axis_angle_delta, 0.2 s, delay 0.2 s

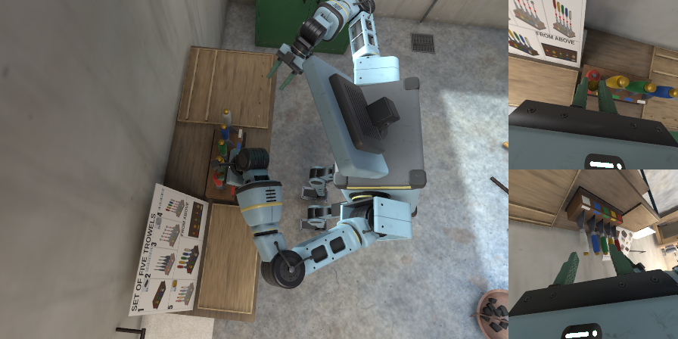R 392 -242 308, 51 57 -65, -75 66 0, 56. L 545 135 287, 50 0 -87, 0 -100 0, 19. Base. Camera 425 428 1282, 1 -31 -95, -99 -11 2

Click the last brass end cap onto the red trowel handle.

right position: 0.0 0.0 0.0
left position: 2.0 -0.2 -0.6; rotation: 0.89 -0.32 0.33 0.1; gripper: 0.0
base: 0.0 0.0 0.0
